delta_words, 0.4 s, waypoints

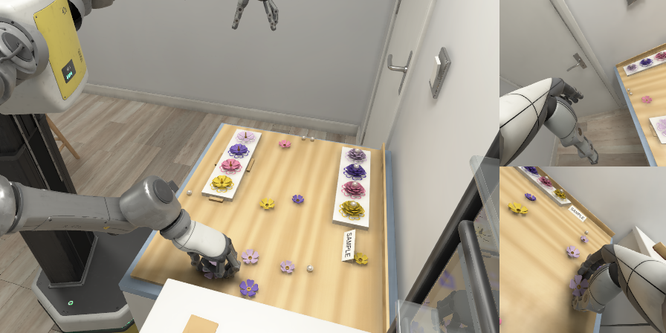R -72 673 461, 0 100 0, 98 0 -19, 45, tips 13 19 134, 26 80 136, 6 80 136, -11 43 70. L 18 366 1146, 0 100 0, -100 0 -9, 104, tips 9 10 133, 25 -112 135, 6 -113 135, -11 -113 131. Base. Camera 702, 1 64 77, 100 -1 0

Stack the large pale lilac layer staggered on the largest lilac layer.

R right 5 up 43 away 31 tipaway 0 close 5t500503500i500498500m500499499r500500500 L right 0 B500500500
